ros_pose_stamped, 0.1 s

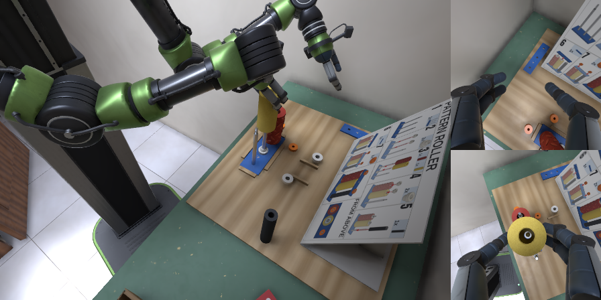R 356 416 250, 5 50 -86, 100 -8 1, 47, tips 0 -31 145, 12 32 146, -12 33 147. L 410 659 211, 44 37 -82, 64 -77 0, 63, tips 0 41 145, 12 -40 146, -12 -40 146. Base. Camera 678 -9 687, -48 40 -78, 67 74 -4
right_pose: {position: {x: 0.3555, y: 0.4158, z: 0.2497}, orientation: {x: -0.708, y: -0.657, z: -0.194, w: 0.173}}
right_gripper: {position: 0.0472}
right_thumb: {thumb_x: 0.0000, thumb_y: -0.0313, thumb_z: 0.1447}
right_index: {index_x: 0.0115, index_y: 0.0325, index_z: 0.1465}
right_middle: {middle_x: -0.0115, middle_y: 0.0334, middle_z: 0.1467}
left_pose: {position: {x: 0.4103, y: 0.6591, z: 0.2109}, orientation: {x: -0.896, y: -0.326, z: -0.283, w: 0.103}}
left_gripper: {position: 0.0634}
left_thumb: {thumb_x: 0.0000, thumb_y: 0.0406, thumb_z: 0.1455}
left_index: {index_x: 0.0115, index_y: -0.0398, index_z: 0.1463}
left_middle: {middle_x: -0.0115, middle_y: -0.0400, middle_z: 0.1464}
base: {forward: 0.0000, left: 0.0000, turn_left: 0.000}

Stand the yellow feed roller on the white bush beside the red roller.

right_pose: {position: {x: 0.3553, y: 0.4158, z: 0.2378}, orientation: {x: -0.707, y: -0.657, z: -0.195, w: 0.174}}
right_gripper: {position: 0.0320}
right_thumb: {thumb_x: 0.0000, thumb_y: -0.0153, thumb_z: 0.1408}
right_index: {index_x: 0.0115, index_y: 0.0184, index_z: 0.1435}
right_middle: {middle_x: -0.0115, middle_y: 0.0165, middle_z: 0.1435}
left_pose: {position: {x: 0.4105, y: 0.6591, z: 0.2108}, orientation: {x: -0.895, y: -0.327, z: -0.284, w: 0.104}}
left_thumb: {thumb_x: 0.0000, thumb_y: 0.0406, thumb_z: 0.1450}
left_index: {index_x: 0.0115, index_y: -0.0405, index_z: 0.1464}
left_middle: {middle_x: -0.0115, middle_y: -0.0407, middle_z: 0.1464}
base: {forward: 0.0001, left: -0.0001, turn_left: 0.000}
